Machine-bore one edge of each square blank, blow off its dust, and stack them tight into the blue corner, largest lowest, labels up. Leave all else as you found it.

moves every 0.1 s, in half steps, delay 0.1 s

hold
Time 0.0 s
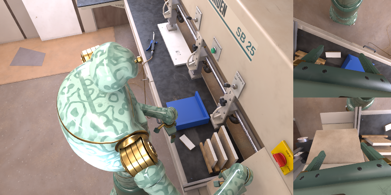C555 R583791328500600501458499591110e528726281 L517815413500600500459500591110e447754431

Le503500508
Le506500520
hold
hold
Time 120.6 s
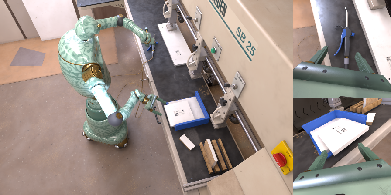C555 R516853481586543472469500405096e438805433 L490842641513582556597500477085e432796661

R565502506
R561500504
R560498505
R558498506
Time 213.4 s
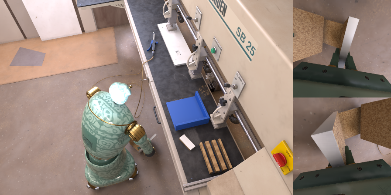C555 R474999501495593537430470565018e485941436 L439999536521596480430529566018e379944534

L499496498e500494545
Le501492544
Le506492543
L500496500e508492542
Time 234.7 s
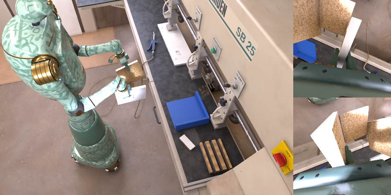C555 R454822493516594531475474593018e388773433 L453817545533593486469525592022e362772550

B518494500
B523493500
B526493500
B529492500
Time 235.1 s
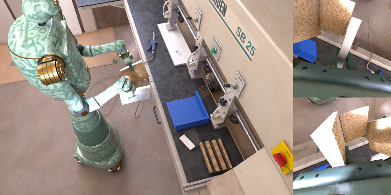C555 R464822492516594531476474593018e397773432 L463817545533594486469524592022e372772550

B530491500
B531491500
B532491500
B532491500
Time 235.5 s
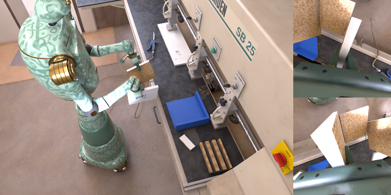C555 R477822492516594531476474593018e410773432 L476817544533594486469524592022e385772549

B530491500
B528492501
B524493501
R492490517515500502500 B521494500
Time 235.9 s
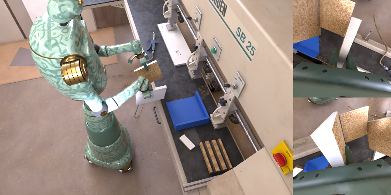C555 R489822492516594531475474593018e420773431 L488817544532594486469524592022e395772549

B516495500
B512497500
B506498500
hold
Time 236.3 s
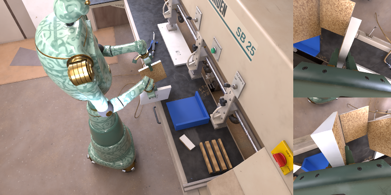C555 R496822491516594531476474593018e428773431 L494817544532594486469524592022e403772549

R491488515
hold
hold
hold
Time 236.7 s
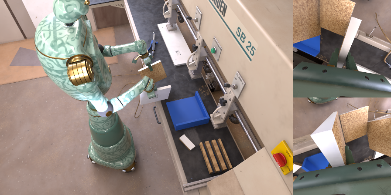C555 R495822491516594531476474593018e428773431 L494817543533594486469524592022e403772548

hold
hold
hold
R507496531 L515494498
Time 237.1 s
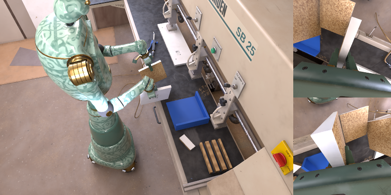C555 R495822491516594531476474593018e428773431 L494817543533594486469524592022e403772548

R521500546 L532498513
R531500556 L543500523
R532498558 L545500524482498494500
R531496556 L544498525482498494500
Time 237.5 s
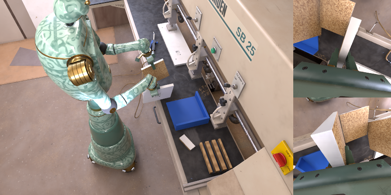C555 R502824498516594530476474594018e435771437 L501819550532594486469524592022e410770553

R529494555518502503500 L541496524482498494500
R529494555 L540496522
R531496556 L542498521
R532498555 L542502521482498494500
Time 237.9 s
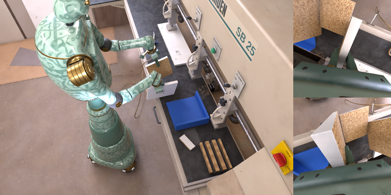C555 R509825506516594530477474594018e443767445 L509820558532594486470525592022e418766558

R527500551 L538504519
R515504540 L526506507
R503508527 L513508494
R494508518 L505510485
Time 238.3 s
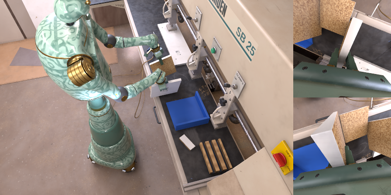C555 R514828511516594530476474594018e448764449 L514822563533593485471525592022e423763561

R495506515515500502500 L501510483
R499502513513502501500 L501506487486496497500
R498498508509502499500 L500502493490498499500
R500496504506502499500 L498502497493498500500
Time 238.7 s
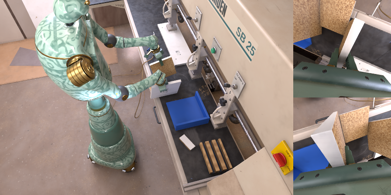C555 R514831511516594530476474594018e450763450 L514825563533593486470524592021e424762561

R500496500504502500500 L499502498494498499500
R501498497502500499500 L499502498494496499500
R501498494499500498500 L499500503497496499500
R502496485 L495496510
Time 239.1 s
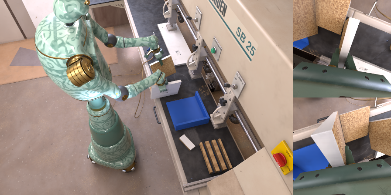C555 R514831510517594528477476594018e450763450 L514825565531594489470521593018e425762561

R506490475 L492490521
R504474476 L493474523
R503456486 L495458515
R503448489 L496450512
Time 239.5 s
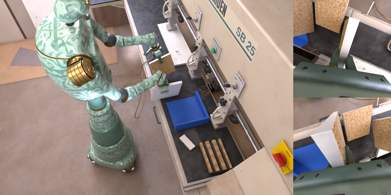C555 R515827506517595527477477594018e448764447 L513821568532594488469523592018e423763563

R503452489 L495452510
R502468492 L497468507
L499486503
hold
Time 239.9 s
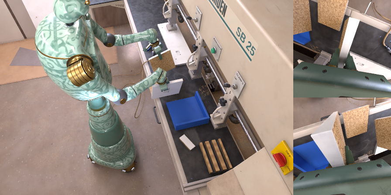C555 R516821504517595527477477594018e448765446 L512815570532594488469523592018e422763564

hold
hold
R497494499
R496492490493492500500 L497490495507514500500
R496486474479476501500 L494476490519540504500
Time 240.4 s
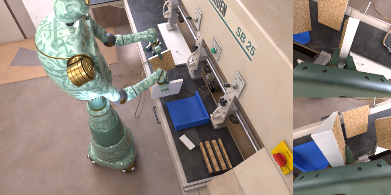C555 R516821504517595527476477594018e448765446 L512815570532594488470522593018e423763564

R496482463469466503500 L492464486528560506500
R497482457464462503500 L492458484530570507500
R497480454465458501500 L492456479525574503500
R496476448464454499500 L491452478520580502500
